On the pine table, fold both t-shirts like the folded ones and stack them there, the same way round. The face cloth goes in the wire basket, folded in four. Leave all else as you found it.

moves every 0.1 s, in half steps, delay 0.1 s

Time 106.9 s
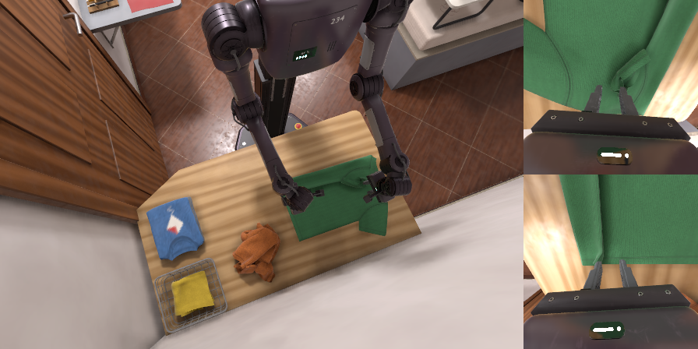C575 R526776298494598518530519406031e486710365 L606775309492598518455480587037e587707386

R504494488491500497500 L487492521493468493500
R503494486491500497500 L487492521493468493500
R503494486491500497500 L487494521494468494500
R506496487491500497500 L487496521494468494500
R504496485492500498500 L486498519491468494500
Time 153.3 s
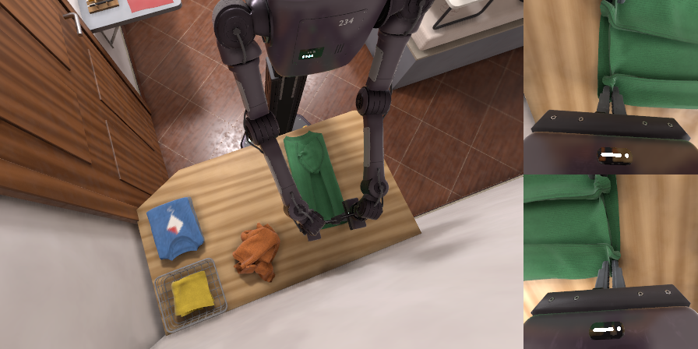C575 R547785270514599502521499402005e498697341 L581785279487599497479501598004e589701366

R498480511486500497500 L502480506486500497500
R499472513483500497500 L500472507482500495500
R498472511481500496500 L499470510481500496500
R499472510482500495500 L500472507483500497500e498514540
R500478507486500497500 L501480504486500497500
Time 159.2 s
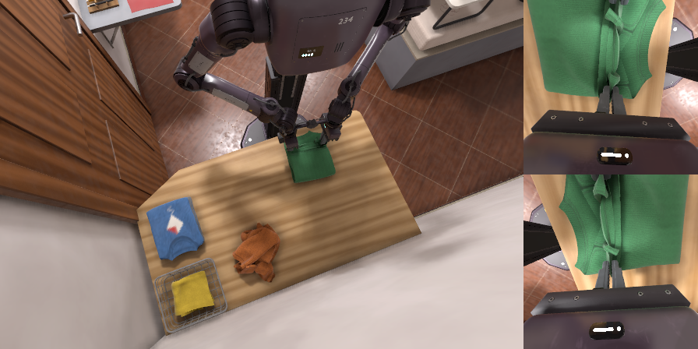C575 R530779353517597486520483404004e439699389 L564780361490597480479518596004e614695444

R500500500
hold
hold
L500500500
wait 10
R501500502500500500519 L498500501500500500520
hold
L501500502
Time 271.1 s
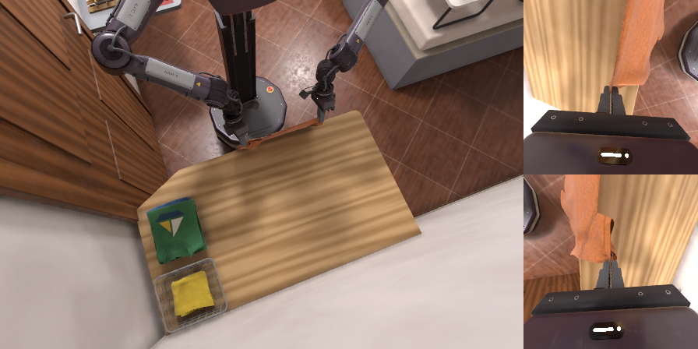C575 R482754345521590462546457422002e399656373 L560759373507591458469542586003e603679460

B541500501
B536500501
B529501501
B522501501
R499496506500500500500 B515500500
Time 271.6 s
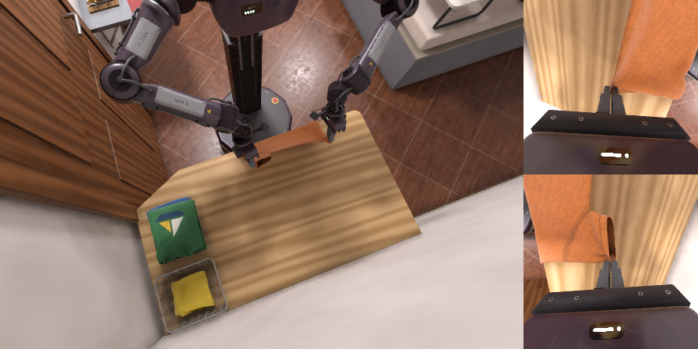C575 R490754325521590463547457423002e407656353 L568759353508591459469542586003e611679441

hold
hold
hold
hold
hold
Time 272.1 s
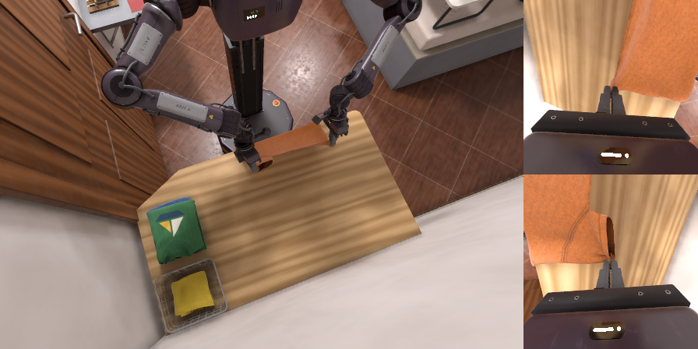C575 R491754322521590463547457423002e408656349 L569759350508591458469542585003e612679437

hold
hold
hold
hold
hold
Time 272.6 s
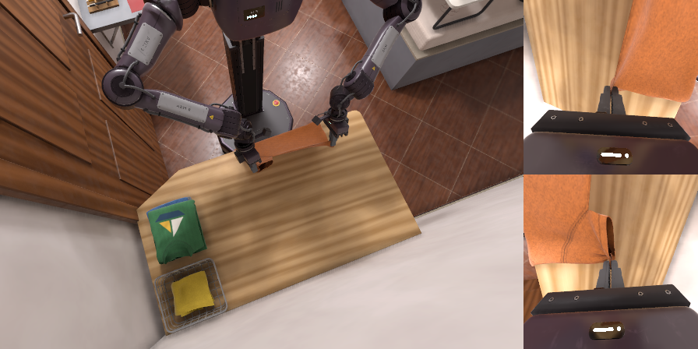C575 R491754321521590463547457423002e408656349 L569759350508591458469542585003e612679437

hold
hold
hold
hold
hold
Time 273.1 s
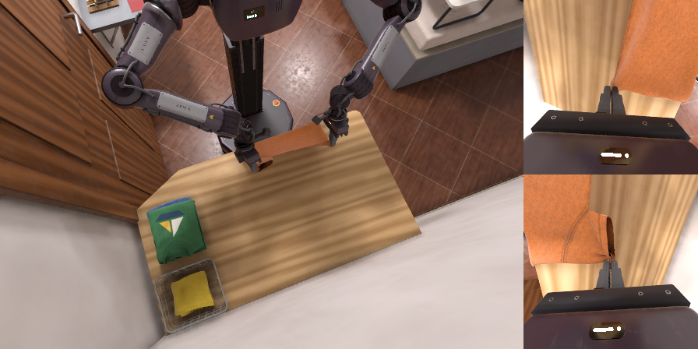C575 R491754322521590463547457423002e408656349 L569759350508591458469542585003e612679437

hold
hold
hold
B497500500
B487500500
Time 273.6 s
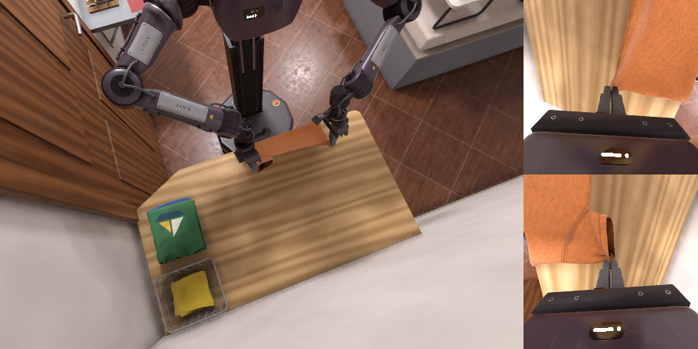C575 R491754322521590463547457423002e408656349 L569759350508591458469542585003e612679437

B474499500
B461499500
B451499500
B444499500
B440499500
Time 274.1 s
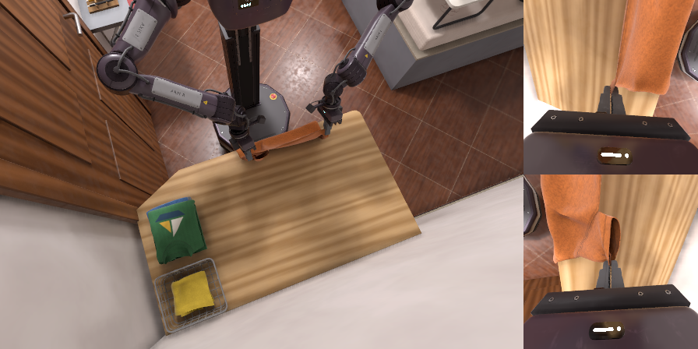C575 R485754337521590463547457422002e402656364 L563759365508591458469542585003e606679453

B440499499
B444499499
B450499500
B459499500
B470499500
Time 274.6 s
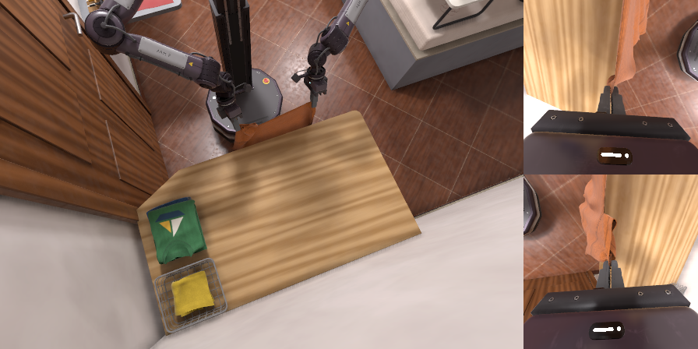C575 R474754366521590462546457423002e391656394 L552759395508591458469542585003e595679481

B484500500
hold
hold
hold
hold
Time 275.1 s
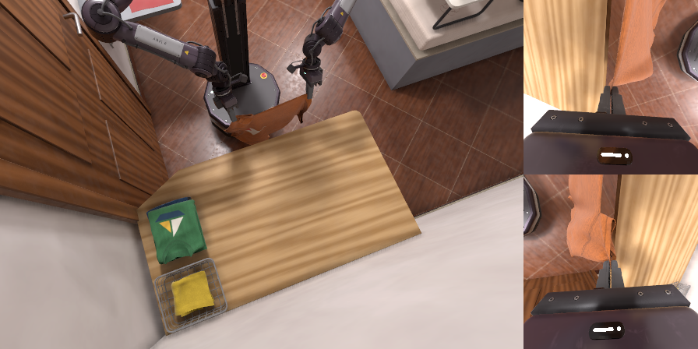C575 R471754374521590463547457422002e388656401 L549759402508591458469542585003e592679489

hold
hold
hold
hold
hold
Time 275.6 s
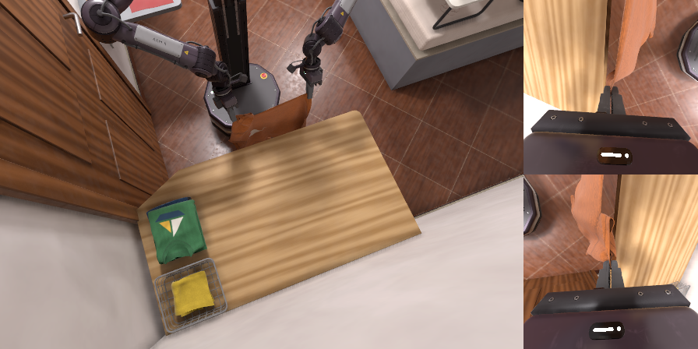C575 R471754374521590462546457423002e388656401 L549759403508591458469542585003e592679489

hold
hold
hold
R499492503 L499498503501496502500
R499486503 L499500503505490504500
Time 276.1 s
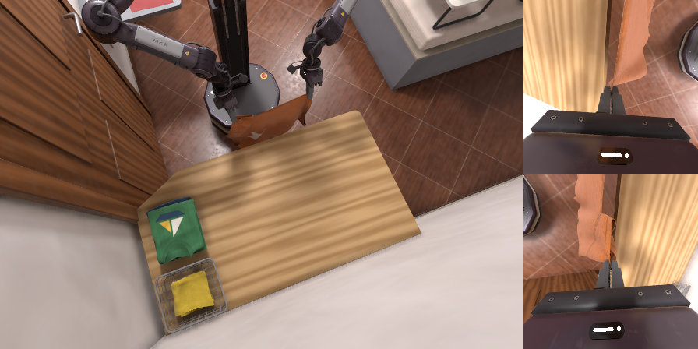C575 R471754374521590463547457422002e388656401 L549759402508591458469542585003e592679489

R500478500 L498500501509486506500
R500474500 L498498501510482508500
R499472503 L498498501510480508500
R501472504 L498498504510480508500
R501472502 L497498502510480508500
